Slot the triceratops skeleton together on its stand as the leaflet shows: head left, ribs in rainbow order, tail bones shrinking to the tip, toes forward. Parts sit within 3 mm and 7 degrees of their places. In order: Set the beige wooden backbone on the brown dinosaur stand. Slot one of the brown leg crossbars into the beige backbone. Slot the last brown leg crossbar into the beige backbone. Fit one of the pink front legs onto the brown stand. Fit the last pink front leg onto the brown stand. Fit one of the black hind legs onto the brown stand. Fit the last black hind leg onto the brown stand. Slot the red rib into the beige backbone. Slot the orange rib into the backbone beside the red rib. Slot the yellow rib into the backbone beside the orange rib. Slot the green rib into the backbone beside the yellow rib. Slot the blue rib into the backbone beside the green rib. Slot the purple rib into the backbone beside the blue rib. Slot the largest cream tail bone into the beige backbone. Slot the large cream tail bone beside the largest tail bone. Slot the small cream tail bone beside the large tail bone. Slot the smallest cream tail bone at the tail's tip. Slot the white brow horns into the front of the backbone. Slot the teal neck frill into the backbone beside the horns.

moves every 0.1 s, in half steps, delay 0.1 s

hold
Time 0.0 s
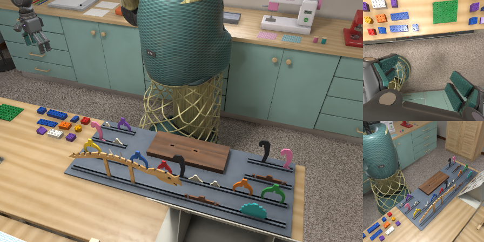C541 R333664575500600501424499565112e427531585

Re494496511
Re487490525
hold
R500498500e495494513
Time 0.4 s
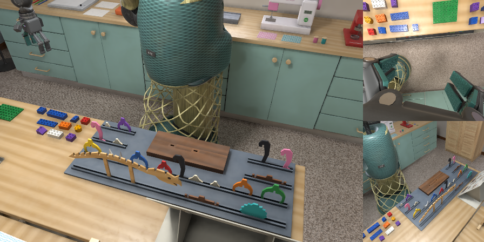C541 R333664575500600501424499565112e425530588

hold
hold
hold
B500500501
B499500506
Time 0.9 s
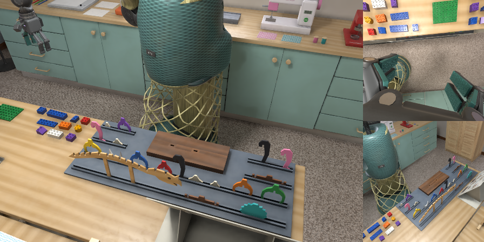C541 R333664575500600501424499565112e425530589

B498500513
B497500522
B495500531
R503500497 B494500540
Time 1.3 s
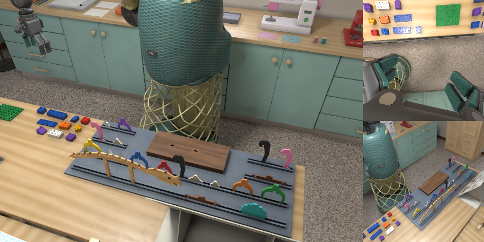C541 R335664570500600500421499562112e426530587

B493500547
B492500554
R501498498 B491500560
B490499566
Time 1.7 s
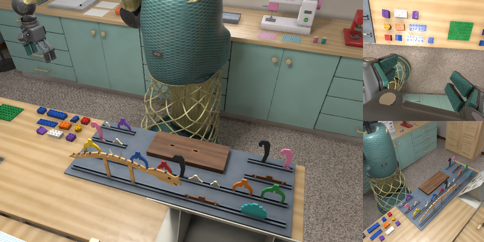C541 R348664547500600500413499548112e436530578

B489499571
B488499575
B488499579
R502500501 B488499581
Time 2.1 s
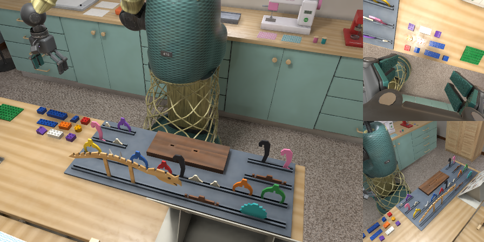C541 R370664521499600500404499528112e450530570

B487499582
B487499583
B488499583
B488499581
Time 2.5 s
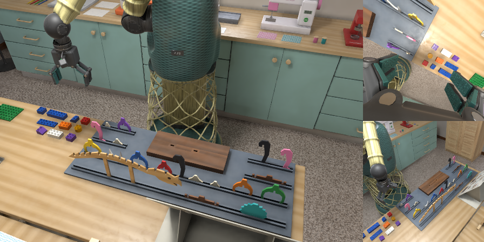C541 R397664500499600500400499507112e463530566

R501500498 B488499578
B488499576
B489499572
B490499566
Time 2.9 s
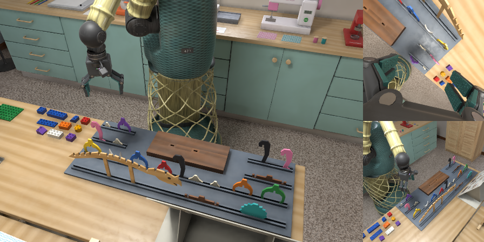C541 R431664485499600500401499483112e479530564

R498500499 B491499561
R497500501 B492499554
B493499547
B494500540
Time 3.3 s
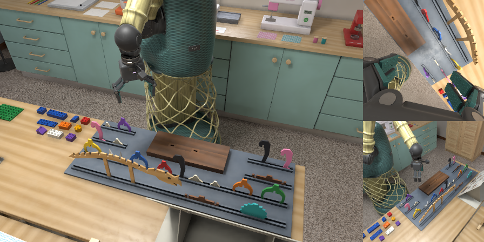C541 R462664478499600500407499464112e495530566

B495500532
R497500501 B496500524
B498500516
R497500501
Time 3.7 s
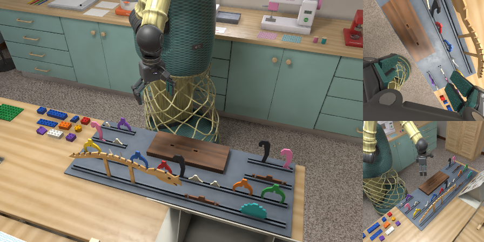C541 R476664478499600500410499455112e500530568

R498500499
hold
hold
hold
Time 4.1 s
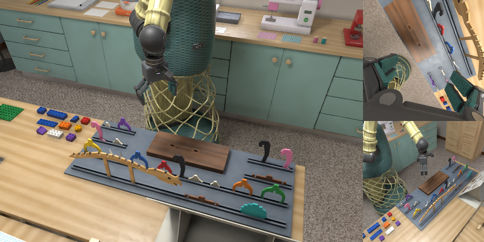C541 R477664477499600500411499455112e500529567

hold
hold
hold
Re499490491
R500502500e499484485
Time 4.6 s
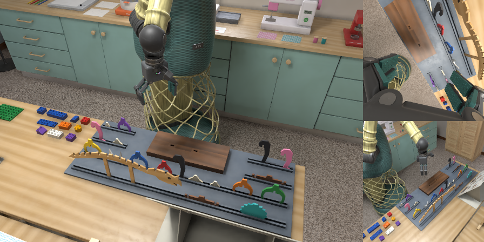C541 R477664477499600500411499455112e499529567

Re498480480
Re499478478
Re498472474
Re497470472
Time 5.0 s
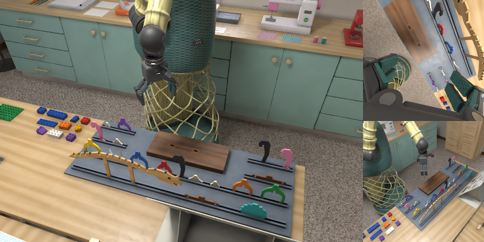C541 R477664477499600500411499455112e499524562

Re495470471
Re496470469
R502500501e496470469
Re494470468
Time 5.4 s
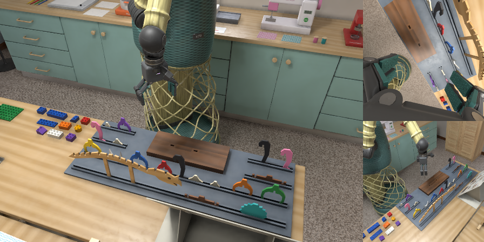C541 R477664477499600500411499455112e498519557

Re494470468
Re494472468
Re493474470
Re494478475
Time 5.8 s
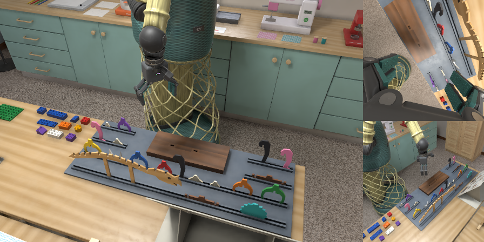C541 R477664477499600500411499455112e497513550

R502498501e496482480
Re497486484
hold
R500498500e498492495
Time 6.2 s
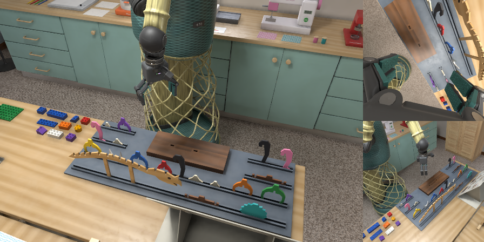C541 R477664477499600500411499455112e496509545

Re499494497
hold
hold
hold
R498488499500500500460
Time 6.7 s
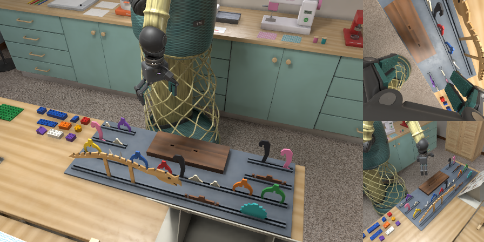C541 R477664477499600500411499455112e496508544

R497478497500498500460
R486478485500490500460
R475488468500484500500
R459506446500476500500
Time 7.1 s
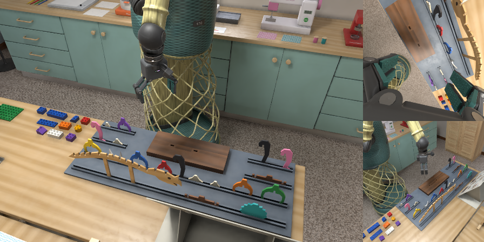C541 R475661476499600500412499452112e495507546

R449520432500470500500e445520437
R445528426498466499500e439526431
R443530426498466499460
R445532426497466501460
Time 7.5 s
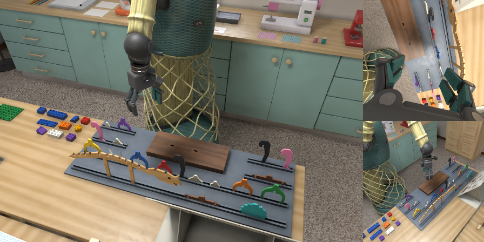C541 R465664463500600500425500434080e483511533

R443536426497466501460
R445538426497464501472
R446540429498464499500
R449540434498466499500
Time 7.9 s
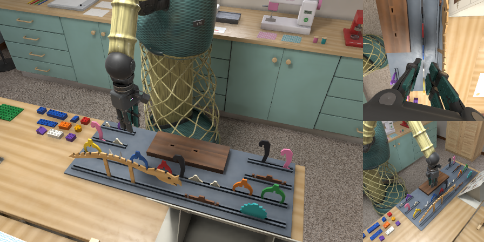C541 R453672446499600500444500417022e468519519

R455542440497470501500
R468542457497476501500e466542459
R480540472497482501500e475534468
R492528487498490499500e486522480
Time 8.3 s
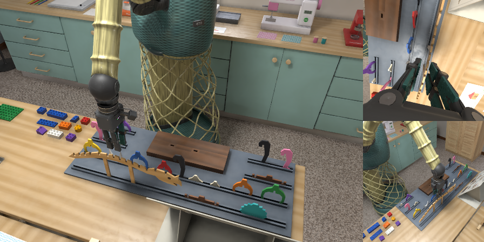C541 R443683433500600500466500406022e455531506

R499518497498496499500
R502508501
hold
R502500501
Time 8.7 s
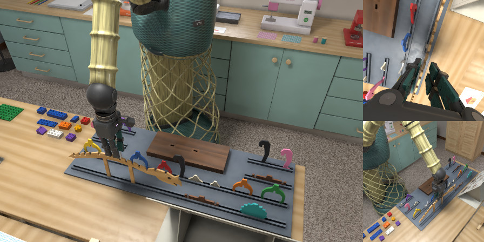C541 R442686432500600500469500405022e454533504

hold
hold
hold
hold
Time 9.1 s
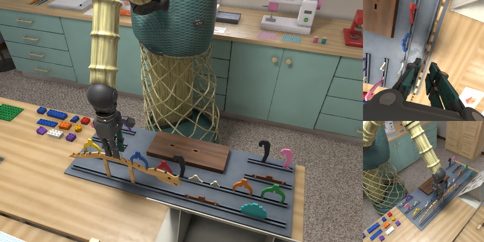C541 R442686432500600499469499405022e454533504

hold
hold
R502496501
hold
R501498503
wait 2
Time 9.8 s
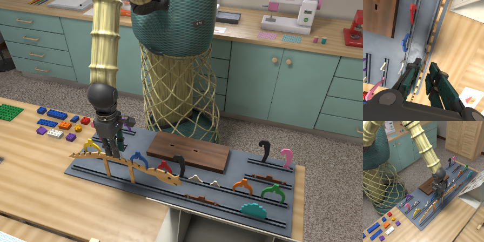C541 R442686432500600499469499405022e454532504

R503514499
R505530498
R503542497
R503542499
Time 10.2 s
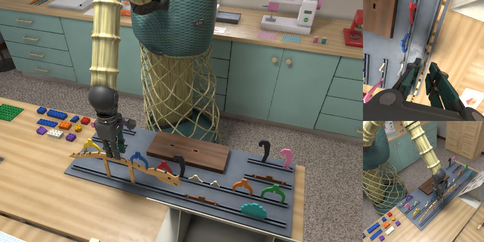C541 R442689432500600499469499405022e454535503

R501530503
R501516503
hold
hold
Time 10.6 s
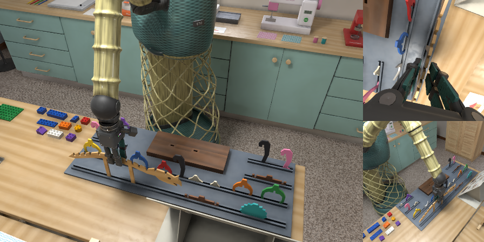C541 R443696432500600500469499405022e454539499

R500498500500500500478
hold
R499500502
hold
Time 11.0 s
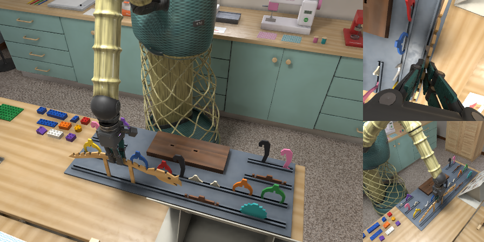C541 R443696432500600500469500405006e454539499

hold
hold
R500488500
R502472501
R502446501
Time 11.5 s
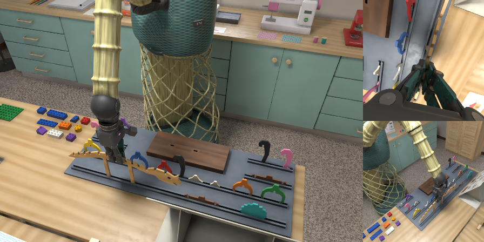C541 R443694432500600500469500405006e454537500

R503422503
R510404508e519444549
R519400513502500501500
R540418524
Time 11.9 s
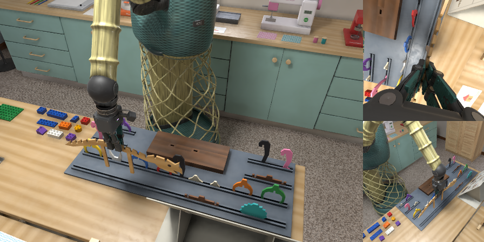C541 R445675433500600499469499405006e457526511

R560442535
R577472545
R590492552
R595508556
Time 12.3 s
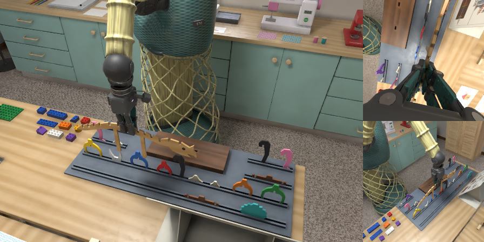C541 R460668442499600500469500405006e467518520

R593516555e564490522
R593524555
R591528554
R589532554
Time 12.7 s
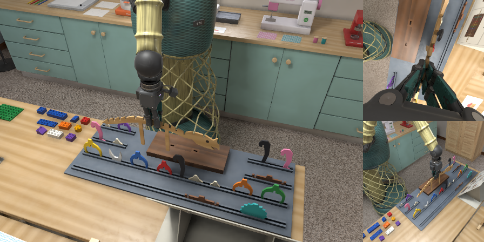C541 R480673454499600500469499405006e481517524

R588534553
R584538550
R576540545e552518503
R556542534e540522495
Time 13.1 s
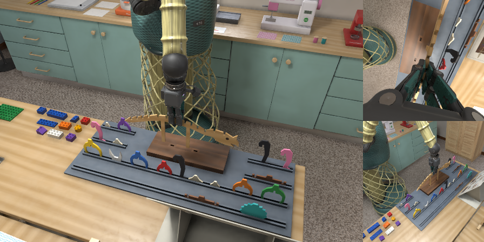C541 R496680463499600500469500405006e490518525

R537542523e525524483
R516532510501500498500e508518482
R505520504
R500510500
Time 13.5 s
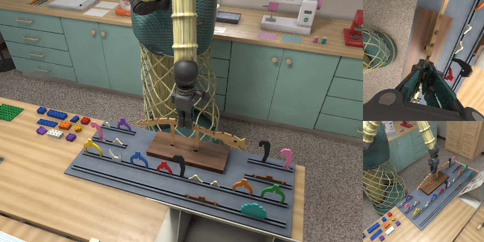C541 R503688468500600500469500405006e497524523

R500502500
hold
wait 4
R499502502
R496504505
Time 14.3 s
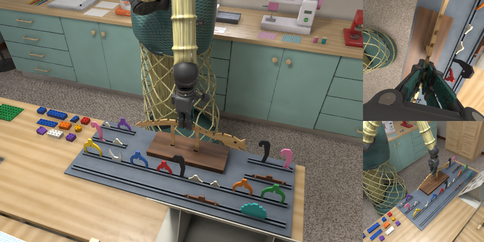C541 R503689468500600500469500405006e497524522

R494506506
R494506504
R499508504
R501508503
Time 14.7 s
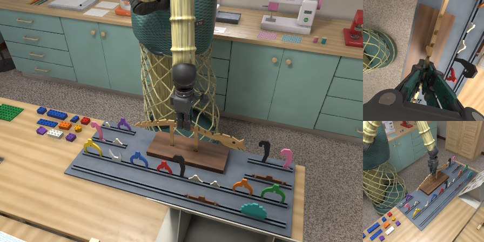C541 R502690469500600500469500405006e496525521

R500510500
R500510500
R500510500
R500508500
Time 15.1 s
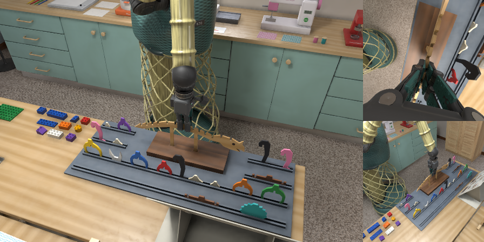C541 R502693468500600500469500405006e496526519

R500508500
R500506500
hold
hold
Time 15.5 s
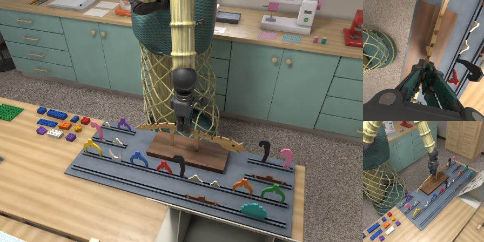C541 R502694468500600500469500405006e496527518

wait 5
R502500501500500500510
R502500501500500500506
hold
hold
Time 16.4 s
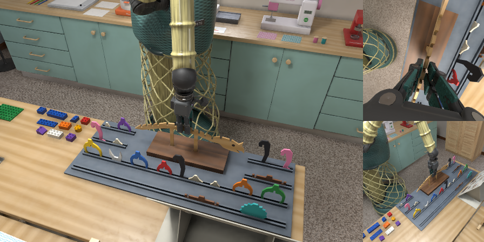C541 R502694468500600500469500405012e496527518

R500498500
R500488500
R500476500
R502456501
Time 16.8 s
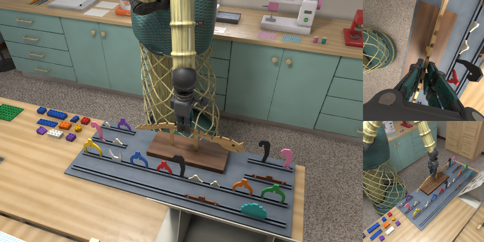C541 R502693468500600500469500405012e496525520

R504440499
R523446489
R546464478
R572486463
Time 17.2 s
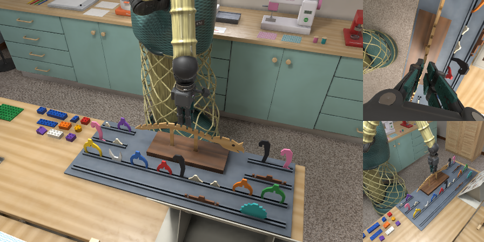C541 R504683467500600500469500405012e496520526

R592502453e566532499
R600510450
R602514450498500499510
R597516451498500499500
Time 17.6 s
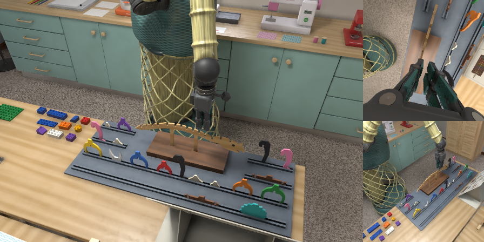C541 R525682457499600500469500405012e512529526

R595518450
R598520449
R600524450e558564486
R597526451
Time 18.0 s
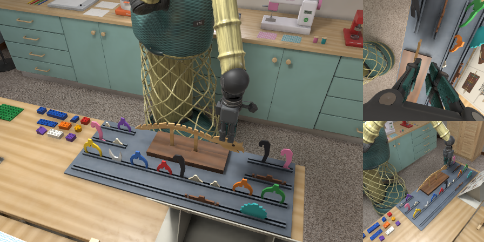C541 R546686445499600500469500405022e525541523

R597528451
R593532449
R591540451e524578462
R581552456e518582460
